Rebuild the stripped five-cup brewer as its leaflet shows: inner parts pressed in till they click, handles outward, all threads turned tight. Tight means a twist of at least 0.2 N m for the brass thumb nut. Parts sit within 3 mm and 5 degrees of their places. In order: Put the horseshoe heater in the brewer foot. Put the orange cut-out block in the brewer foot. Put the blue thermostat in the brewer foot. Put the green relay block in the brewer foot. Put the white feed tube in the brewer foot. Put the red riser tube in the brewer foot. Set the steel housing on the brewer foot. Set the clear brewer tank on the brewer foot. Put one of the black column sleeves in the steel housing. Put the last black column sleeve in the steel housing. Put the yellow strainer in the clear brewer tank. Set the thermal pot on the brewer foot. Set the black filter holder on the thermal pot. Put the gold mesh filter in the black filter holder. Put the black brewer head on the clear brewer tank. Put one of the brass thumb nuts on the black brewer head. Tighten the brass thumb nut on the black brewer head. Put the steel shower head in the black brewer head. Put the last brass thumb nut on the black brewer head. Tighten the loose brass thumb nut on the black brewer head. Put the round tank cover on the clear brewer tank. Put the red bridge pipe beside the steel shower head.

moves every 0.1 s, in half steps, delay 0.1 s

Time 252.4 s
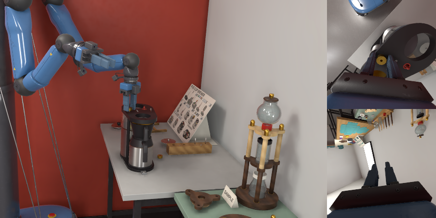C516 R459561592582521447555500584023e360601657 L470631689500600500564500577034e405581735

L500498500500392500500
L500498500500392500500
L499500502500392500500
L499500502500392500500
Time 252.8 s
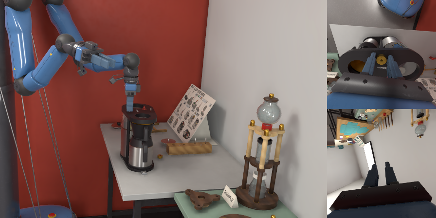C516 R459561592582521447555500584023e360601657 L470631689500600501477499597034e406580735

L500498500500392500500
L500498500498392499500
L500500500498392499500
L500500500500392500500
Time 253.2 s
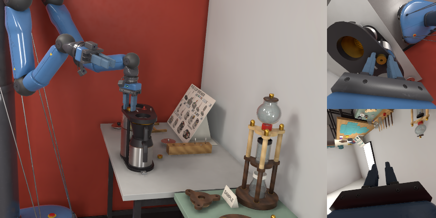C516 R459561592582521447555500584023e360601657 L470631689500600500418500558034e405581735

L500500500500392500500
L500500500500392500500
L500500500500392500500
L500498500500400500500
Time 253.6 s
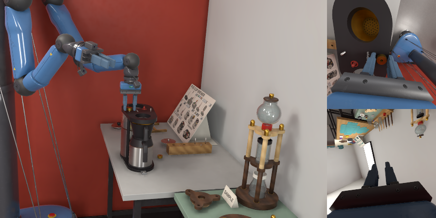C516 R459561592582521447555500584023e360601657 L470631689500600500402500480034e406581735

L497498500500438500500
L498500499500478500500
L500500500
L500498500500500500493
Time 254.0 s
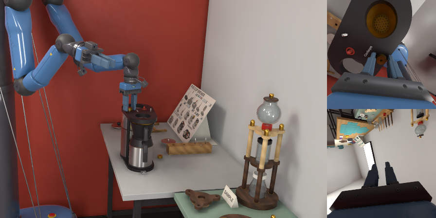C516 R459561592582521447555500584023e360601657 L470631689500600500423500436034e405581735

hold
L500500500500500500493
hold
L500500500501500498493
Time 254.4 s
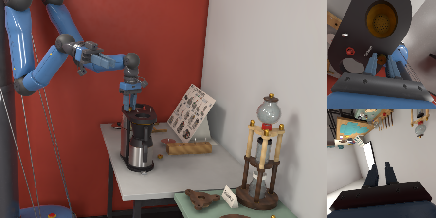C516 R459561592582521447555500584023e360601657 L470631689500600500423500436027e406581735

hold
L499500502500508500493
L499500502500546500500
L499500502500586500500
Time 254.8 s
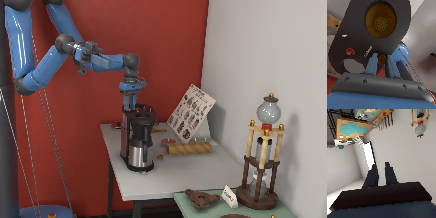C516 R459561592582521447555500584023e360601657 L470631689500600500422500438026e405581735

L500500500500604500500
L500500500500608500500
L500500500500608500500
L499500502502608501500
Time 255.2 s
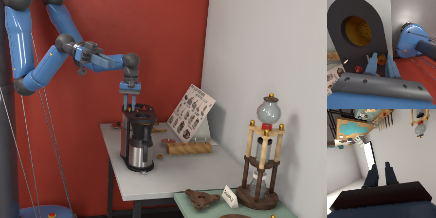C516 R459561592582521447555500584023e360601657 L470631689500600500401500516026e405581735

L499500502502608501500
L499500502500608500500
L499500502500608500500
L499500502502608501500
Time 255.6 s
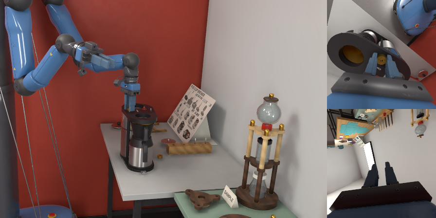C516 R459562592582521447555500584023e360601657 L470631689501600500436500577026e405581735

L499500502502610501500
L499500502502608501500
L499500502502608501500
L499500502502608501500
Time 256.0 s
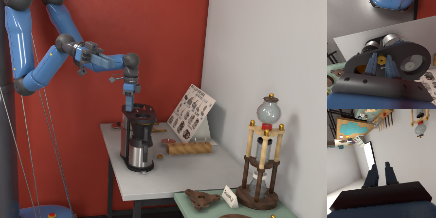C516 R459561592582521447555500584023e360601657 L470631689500600500523500597026e405581735

L499500502502608501500
L499500502500608500500
L499500502500608500500
L499500502500608500500
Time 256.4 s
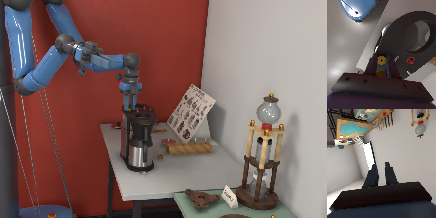C516 R459561592582521447555500584023e360601657 L470631689500600500582500558026e405581735

L499500502500608500500
L499500502501608498500
L499500502500610500500
L499500502500608500500
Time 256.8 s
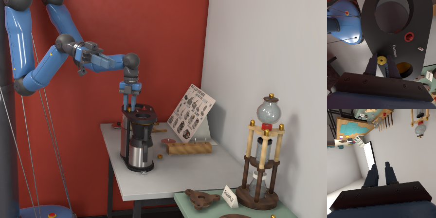C516 R459561592582521447555500584023e360601657 L470631689500600500598500480026e405581735

L499500502500608500500
L499500502500608500500
L499500502500608500500
L499500502500608500500
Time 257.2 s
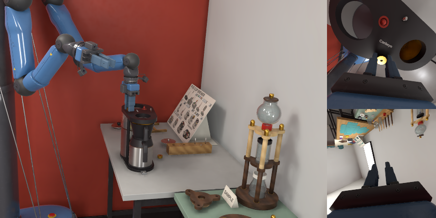C516 R459561592582521447555500584023e360601657 L470631689500600500543500410026e405581735

L499500502500608500500
L499500502500602500500
L499500502500564500500
hold
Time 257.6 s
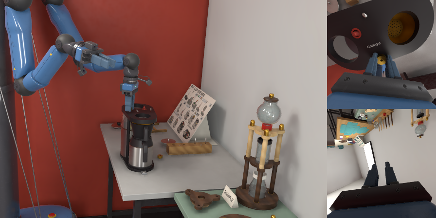C516 R459561592582521447555500584023e360601657 L470631689500600500474500403026e405581735

hold
hold
L499500502500500500510
L499500502500500500508
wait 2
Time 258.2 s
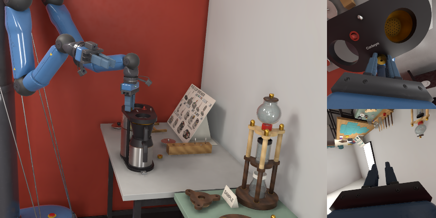C516 R459561592582521447555500584023e360601657 L470631689500600500465500406026e405581735

hold
L501498498
L501498498500476500500
L500498500500432500500
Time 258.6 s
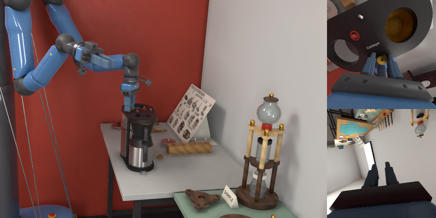C516 R459561592582521447555500584023e360601657 L470632689500600500465500406034e405581735

L500500500500402500500
L500500500500392500500
L500498500501392498500
L500498500501392498500
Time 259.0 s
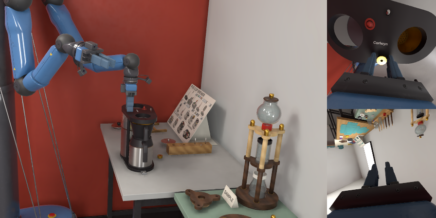C516 R459561592582521447555500584023e360601657 L470632689500600500529500404034e405581735

L500500500500392500500
L500500500500392500500
L500500500500392500500
L499500502500392500500
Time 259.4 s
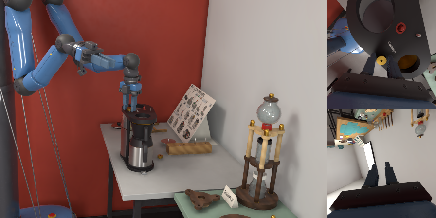C516 R459561592582521447555500584023e360601657 L470632689500600501590500456034e406581735

L499498502500392500500
L500498500500392500500
L500500500500392500500
L500500500500392500500
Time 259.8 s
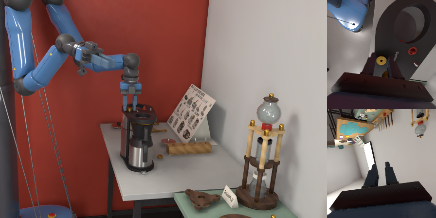C516 R459561592582521447555500584023e360601657 L470631689500600501597500526034e406580735

L500500500500392500500
L500498500498392499500
L500498500500392497500
L497500500500392500500
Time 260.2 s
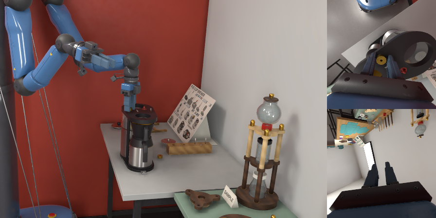C516 R459561592582521447555500584023e360601657 L470632689500600500547500588034e406581735

L497500500500392500500
L500500500500392500500
L500500500500392500500
L500500500500392500500
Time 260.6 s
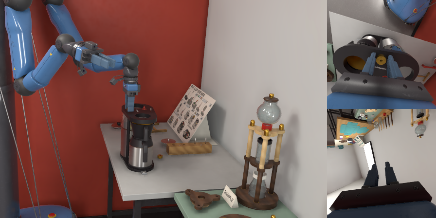C516 R459561592582521447555500584023e360601657 L470631689500600500457500590034e405581735

L500500500500392500500
L500498500500392500500
L500498500498392499500
L500498500498392499500
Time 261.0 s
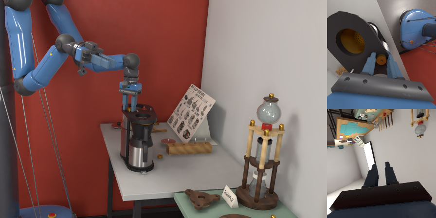C516 R459561592582521447555500584023e360601657 L470632689500600501405499530034e406580735

L499500502500392500500
L500500500500392500500
L500500500500416500500
L500500500500460500500
